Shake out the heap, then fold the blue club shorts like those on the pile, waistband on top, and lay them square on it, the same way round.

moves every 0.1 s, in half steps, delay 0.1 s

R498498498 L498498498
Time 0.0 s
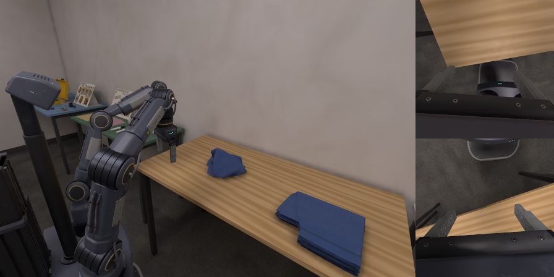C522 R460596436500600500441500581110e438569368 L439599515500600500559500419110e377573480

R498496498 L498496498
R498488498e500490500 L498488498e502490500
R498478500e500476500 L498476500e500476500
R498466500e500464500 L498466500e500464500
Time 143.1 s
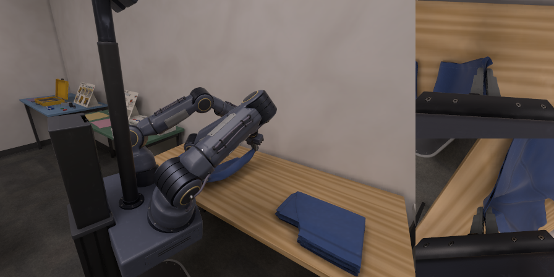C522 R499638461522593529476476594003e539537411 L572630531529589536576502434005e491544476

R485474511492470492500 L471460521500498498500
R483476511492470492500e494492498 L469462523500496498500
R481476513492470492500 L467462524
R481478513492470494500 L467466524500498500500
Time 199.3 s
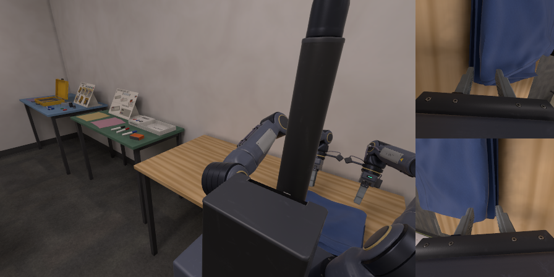C522 R657637422469592476558539572040e660568360 L623637450482592465441461429040e564559439

R500468502508500492506 L496470506508500492506
R498468496508500494500 L490470506506500494500
R496456496510500492506 L488460503508500492507
R492444492512500491500 L482446503512500491500
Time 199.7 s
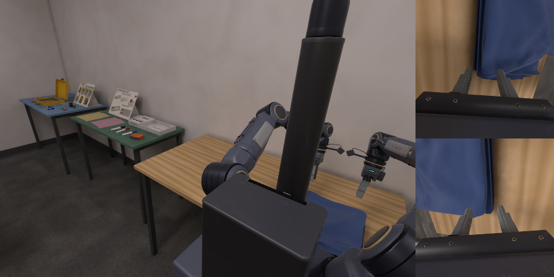C522 R658630423475595483560529574052e661561355 L622630452488595471440470426052e559550439

R490434490515500489507 L478440501512500491506
R491434488515500489500 L476438501513500489500
R489436485513500489506 L474440499513500489507e448448493
R485440485508498490500 L472442497512500493500
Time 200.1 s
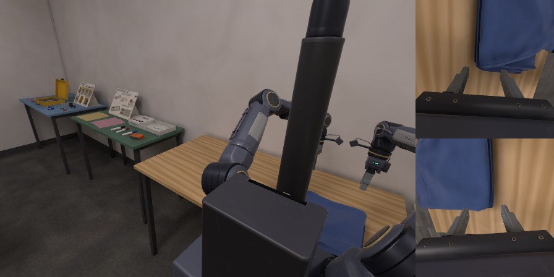C522 R656617421483598493562517577065e661550346 L618618453495598481438482424065e548537437

R481438483504498492507 L470446495510500496506
R477442481502498494500 L470448491506500498500
R473442481502496496506 L469448488506500498506
R469442480502496496500 L463446484506500498500
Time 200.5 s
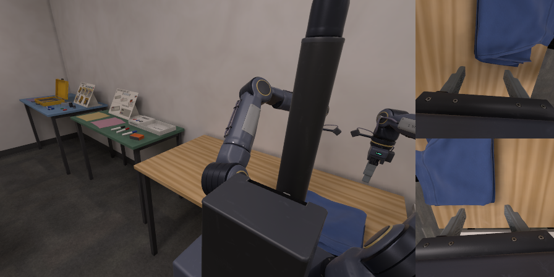C522 R652604418488599496562510578078e659541341 L612607451498599487437489423077e540528434

R465444478502496494506 L461448480506500500507
R461446478502496494500 L459450478506500500500
R457446478502496494507 L459452476506502500506
R455450478502496494500 L457454476506502500500
